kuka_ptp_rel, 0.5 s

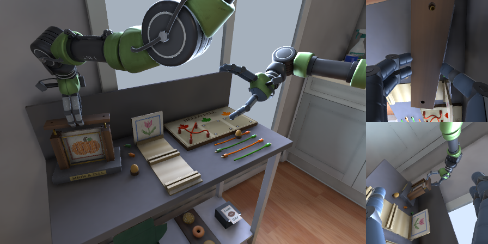R joints -30 3 86 55 -87 -53, 381 200 297, -8 100 -1, 47 5 88, 126, tips 0 -75 146, 12 74 147, -12 74 147. L joints 49 33 56 30 -64 124, 520 657 202, -5 0 -100, 100 1 -5, 39, tips 0 27 144, 12 -29 146, -12 -29 146. Torso joints 832. Base. Camera -149 507 518, 84 -25 -48, -29 -96 1

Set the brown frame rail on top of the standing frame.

L: PTP_REL {A1 -0.01, A2 0.66, A3 -3.49, A4 0.76, A5 2.46, A6 -1.62}
L: GRIP(23.9)
L: SET_thumb({thumb_x 0.0, thumb_y 0.5, thumb_z 0.9})
L: SET_index({index_x 0.0, index_y 1.0, index_z -1.0})
